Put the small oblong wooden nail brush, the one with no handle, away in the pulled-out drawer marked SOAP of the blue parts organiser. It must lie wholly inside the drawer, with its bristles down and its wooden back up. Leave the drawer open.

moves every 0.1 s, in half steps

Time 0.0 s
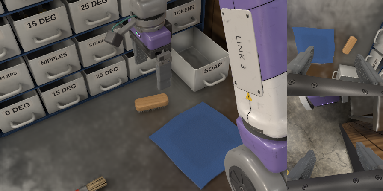C545 R624632334500600500451500587094e612537270 L496630398500600500451500587094e525531342

hold
L499512513500502500500
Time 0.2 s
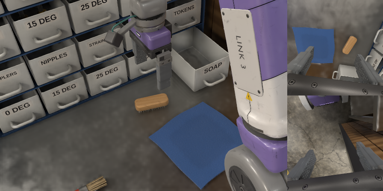C545 R624632334500600500451500587094e612537270 L496630398500600500451500587094e525531342

L496532531499506503500
L495556544499512506500
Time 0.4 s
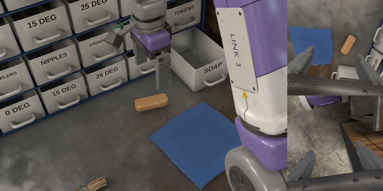C545 R624632334500600500451500587094e612537270 L495635402499600500454500589094e523533345

L495572551500518507466
L495580551500522507500
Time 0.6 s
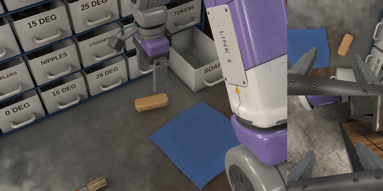C545 R624632334500600500451500587094e612537270 L495643408496600499460499592073e521537353

L494580549498522508500
L494578546498520508500
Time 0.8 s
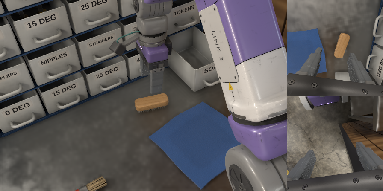C545 R624632334500600500451500587094e612537270 L494652413493600499468499595060e519542360

L497574540499516506500
L497564528500510504500
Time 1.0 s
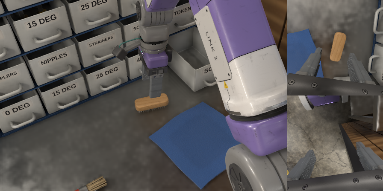C545 R624632334500600500451500587094e612537270 L494660417491600499473499596060e517548367

L496552517501506502500
L497532507
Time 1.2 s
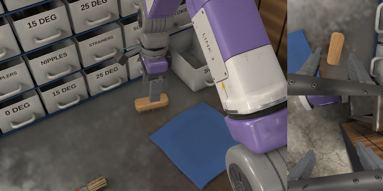C545 R624632334500600500451500587094e612537270 L494666419491600499475499597060e517551371

L498514501
hold
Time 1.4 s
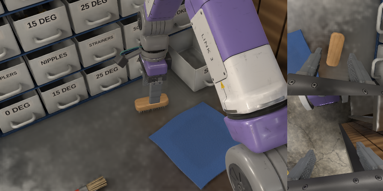C545 R624632334500600500451500587094e612537270 L494666419491600499475499597060e516553372

hold
L500502500
L500518500
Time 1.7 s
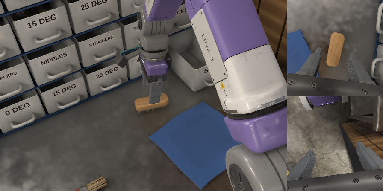C545 R624632334500600500451500587094e612537270 L494667419491600499475498597060e516553372

L501536502499500498500
L501544502
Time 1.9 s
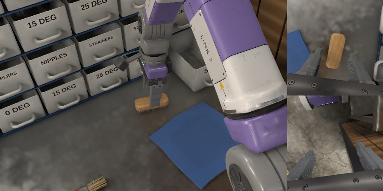C545 R624632334500600500451500587094e612537270 L494670419491600499475499597060e515555374

L498542501501502497500
L499534498
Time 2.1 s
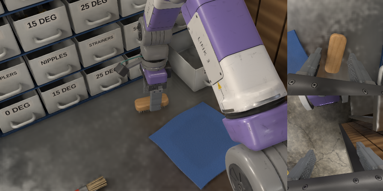C545 R624632334500600500451500587094e612537270 L494675419492600499476499597060e514558376

L499524498500500500460
L500514500500500500460
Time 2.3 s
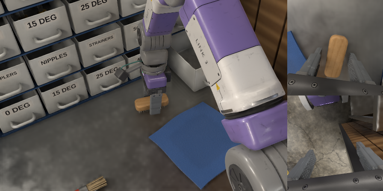C545 R624632334500600500451500587094e612537270 L493678419492600499476499597060e514560377

L500506500500500500460
L500502500500500500460
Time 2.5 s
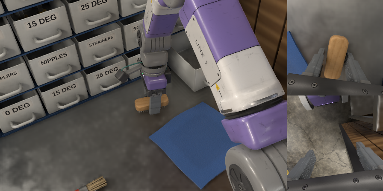C545 R624632334500600500451500587094e612537270 L493679419492600499476499597041e514560377

L500500500500500500460
hold
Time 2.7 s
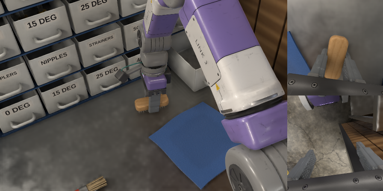C545 R624632334500600500451500587094e612537270 L493679419492600499476499597035e514560377

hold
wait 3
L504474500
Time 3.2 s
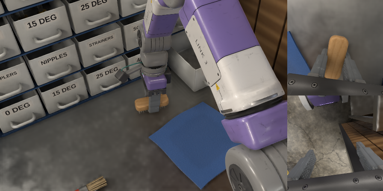C545 R624632334500600500451500587094e612537270 L494678419492600499476500597035e514560377

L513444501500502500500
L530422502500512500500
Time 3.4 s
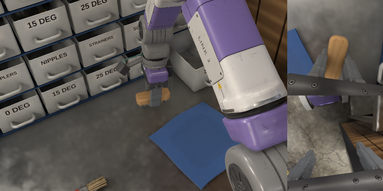C545 R624632334500600500451500587094e612537270 L495671419492600499477499597035e515556375

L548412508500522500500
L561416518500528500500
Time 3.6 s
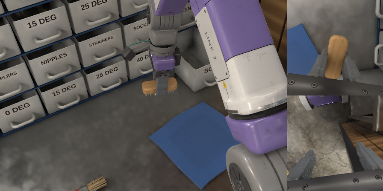C545 R624632334500600500451500587094e612537270 L501661420492600500487499599035e518550370

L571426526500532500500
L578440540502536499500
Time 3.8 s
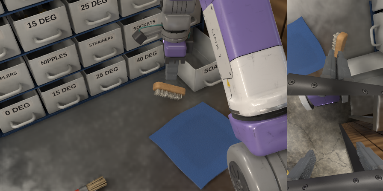C545 R624632334500600500451500587094e612537270 L510653423492600502500498600000e521546367

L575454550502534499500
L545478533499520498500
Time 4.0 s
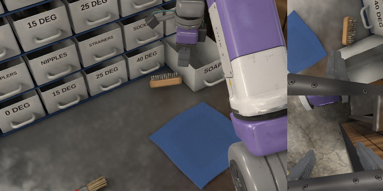C545 R624632334500600500451500587094e612537270 L517649428493600503512498599000e523545366

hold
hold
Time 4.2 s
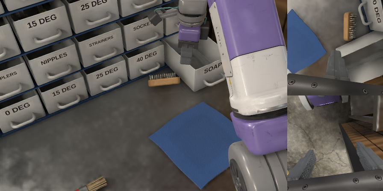C545 R624632334500600500451500587094e612537270 L518649429493600502513499599000e524546367

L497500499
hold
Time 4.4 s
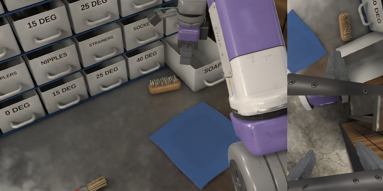C545 R624632334500600500451500587094e612537270 L517649429493600502512498599000e524546367

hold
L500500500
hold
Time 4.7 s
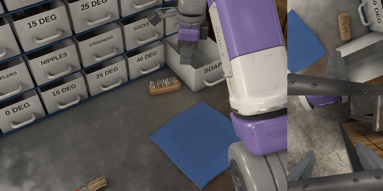C545 R624632334500600500451500587094e612537270 L517649429493600502512498599000e524546367

L494504502502498496540
L480514506505492490540
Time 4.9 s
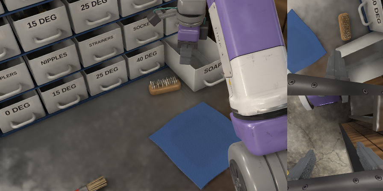C545 R624632334500600500451500587094e612537270 L517649429494600503512498599000e523546367

L472522508508488483540
L469524508509486477540
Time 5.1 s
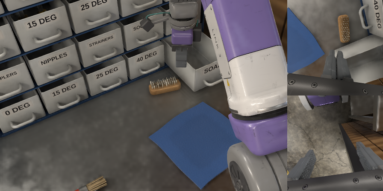C545 R624632334500600500451500587094e612537270 L514651430501600506507494600013e521547368

L471524507508484476540
L474524507510482475531
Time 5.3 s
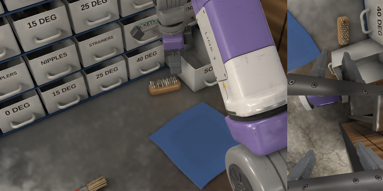C545 R624632334500600500451500587094e612537270 L511654431509599509500491600042e517549368

L475524509510482475500
L476526511507482474500
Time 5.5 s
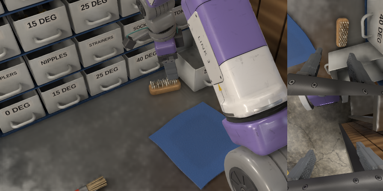C545 R624632334500600500451500587094e612537270 L508657432518597514492488599059e513551369

L477524512505484475500
L480524513507486477500
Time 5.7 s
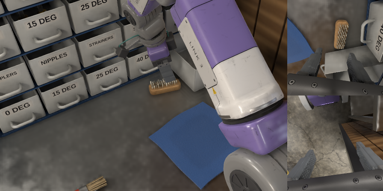C545 R624632334500600500451500587094e612537270 L505660433527595517485487598059e508555370

L484526512506488480500
L492528510504490483500
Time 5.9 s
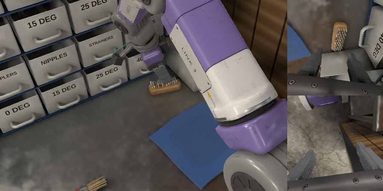C545 R624632334500600500451500587094e612537270 L504662435533592520479486597059e504558370

L498522508501494490500
hold
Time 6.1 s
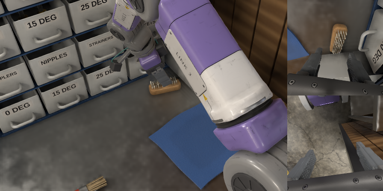C545 R624632334500600500451500587094e612537270 L503665435537591521476487596059e502561371

L501502502
hold
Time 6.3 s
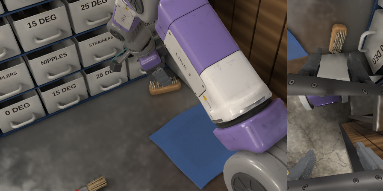C545 R624632334500600500451500587094e612537270 L503665436537590521476487596059e502561372

hold
L503518505
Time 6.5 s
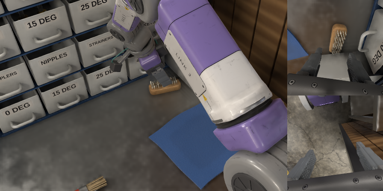C545 R624632334500600500451500587094e612537270 L503665436537591521476487596059e502562372

L506538510
L508546512
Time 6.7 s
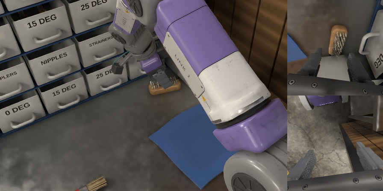C545 R624632334500600500451500587094e612537270 L504669437537591521476487596059e501564373

L509544511
L509534506
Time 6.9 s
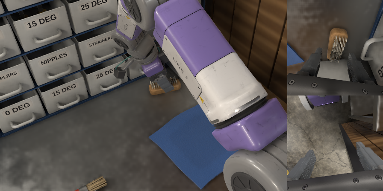C545 R624632334500600500451500587094e612537270 L505674438537591521476487596059e500568375

L507524503501500502460
L502512503501500502460
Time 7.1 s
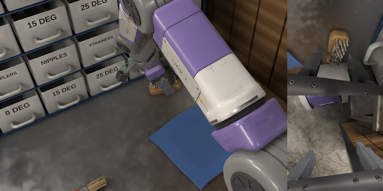C545 R624632334500600500451500587094e612537270 L506677438536591522476487596059e500570376

L501506502500500500460
L500502500500500500460
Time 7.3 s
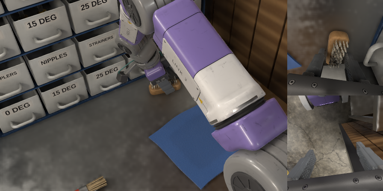C545 R624632334500600500451500587094e612537270 L506678439536591522476487596039e500570377

L500500500500500500461
L500500500
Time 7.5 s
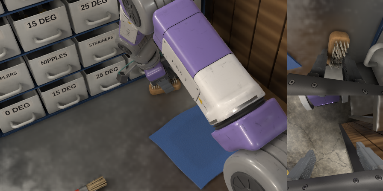C545 R624632334500600500451500587094e612537270 L506678439536591522476487596036e500570377

hold
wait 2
L498484494498500511500
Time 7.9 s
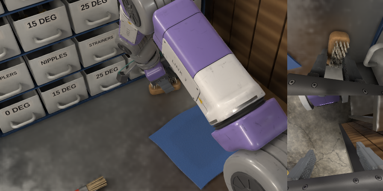C545 R624632334500600500451500587094e612537270 L506678439536591522476487596036e500570377

L494470487495500525500
L490464478490500540500
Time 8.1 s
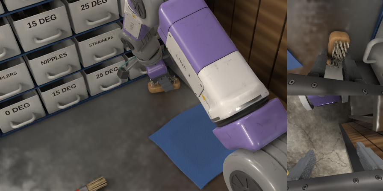C545 R624632334500600500451500587094e612537270 L505675437528594520477486596036e504565376

L487466468487500551500
L483470463486500556500
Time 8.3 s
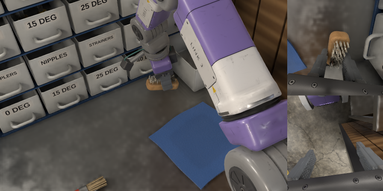C545 R624632334500600500451500587094e612537270 L504671434510598516480487597036e513559376

L482474461485498557500e591462501
L481478460486498559500e589476505
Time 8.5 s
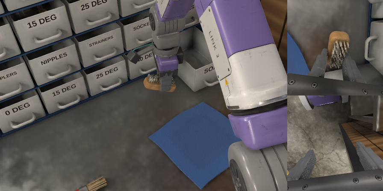C545 R624632334500600500451500587094e612537270 L502668429489599510482488598036e523554376

L481482460486500559500e595490511
L483484459483500558500e601506516
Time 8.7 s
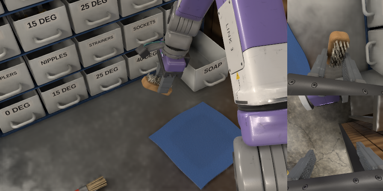C545 R624632334500600500451500587094e612536270 L500666425468595506485489598036e533553377

L481484460484498560500e602520518
L480488458484498560500e604536521
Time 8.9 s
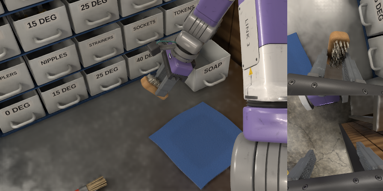C545 R624632334500600500451500587094e612537270 L498665421448586500486492599036e544554378

L482492457484500560500
L484502460483500558500
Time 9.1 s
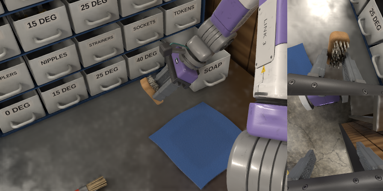C545 R624632334500600500451500587094e612537270 L496664416431572496488494599036e555560381

L485510465484498553500
L487520475487498546500
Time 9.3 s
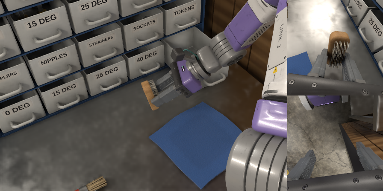C545 R624632334500600500451500587094e612537270 L494665412418556491488498599036e565569383

L490528485489500535500
L495530492494500520500
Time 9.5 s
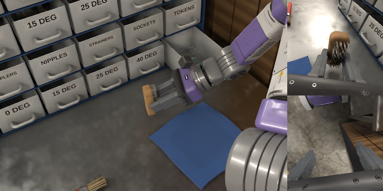C545 R624632334500600500451500587094e612537270 L493668410410543489488500599036e571579386

L498528497
L499518498
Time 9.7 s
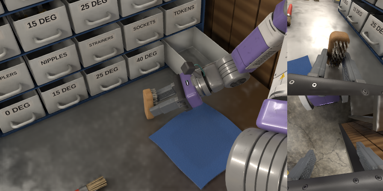C545 R624632334500600500451500587094e612537270 L493671410409540489488500599036e572584387

hold
hold
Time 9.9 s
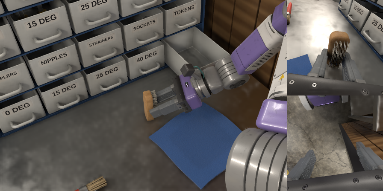C545 R624632334500600500451500587094e612537270 L493672410409540489488500599036e572584387

hold
L500500500500500500540
L500500500500500500540
L500500500500500500540
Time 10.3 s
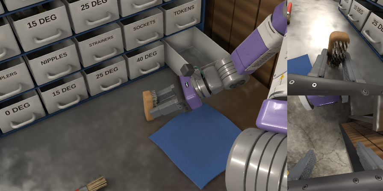C545 R624632334500600500451500587094e612537270 L493672410409541489488500599036e572584387

L500500500500500500540
L500500500500500500540
